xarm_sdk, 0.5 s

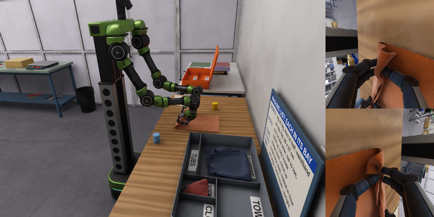R 453 -71 34, -72 13 -68, -68 4 73, 2, tips 0 -7 142, 12 11 146, -12 11 146. L 461 82 35, -73 -12 -67, 68 3 -74, 0, tips 0 6 141, 12 -8 145, -12 -9 145. Base. Camera 684 -1526 849, -22 88 -42, 97 22 -5
right.set_servo_cartesian([453.4, -71.2, 34.5, 132.8, 3.5, -96.8])
right.set_gripper_position(11)
right.move_thumb(0.0, -7.4, 141.8)
right.move_index(11.5, 11.3, 145.7)
right.move_middle(-11.5, 11.3, 145.8)
left.set_servo_cartesian([461.1, 82.5, 35.0, -132.5, 3.4, 96.4])
left.set_gripper_position(0)
left.move_thumb(0.0, 6.2, 141.3)
left.move_index(11.5, -8.5, 144.6)
left.move_middle(-11.5, -9.3, 144.8)
base.move(0.0, 0.0, 0.0)

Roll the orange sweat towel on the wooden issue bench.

right.set_servo_cartesian([454.2, -71.2, 32.9, 132.0, 3.4, -97.0])
right.set_gripper_position(0)
right.move_thumb(0.0, 9.3, 132.9)
right.move_index(11.5, -5.8, 137.7)
right.move_middle(-11.5, -5.3, 138.2)
left.set_servo_cartesian([462.0, 82.4, 33.1, -132.0, 3.4, 96.4])
left.move_thumb(0.0, -8.6, 132.8)
left.move_index(11.5, 5.8, 138.1)
left.move_middle(-11.5, 5.8, 137.8)
